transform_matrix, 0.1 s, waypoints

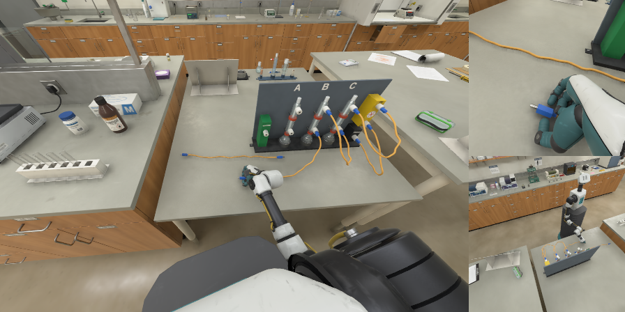R 473 -218 -3, 15 46 -87, 95 -31 0, 14, tips 17 26 106, 17 67 107, 7 43 74, -10 40 66, -21 39 59. Base. Head -19 49. Camera 75 -29 708, 61 -22 -77, -33 -94 1
matrix: 0.275 0.950 0.151 0.473 0.830 -0.313 0.462 -0.218 0.486 -0.002 -0.874 -0.003; gripper: 0.014; thumb: 0.017 0.026 0.106; index: 0.017 0.067 0.107; middle: 0.007 0.043 0.074; ring: -0.010 0.040 0.066; little: -0.021 0.039 0.059
base: 0.000 0.000 0.000
head: -0.336 0.849

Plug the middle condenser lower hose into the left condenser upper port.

matrix: 0.284 0.948 0.147 0.472 0.831 -0.319 0.456 -0.218 0.479 -0.008 -0.878 -0.005; gripper: 0.006; thumb: 0.017 0.031 0.106; index: 0.017 0.062 0.107; little: -0.021 0.039 0.058
base: 0.000 0.000 -0.001
head: -0.350 0.849
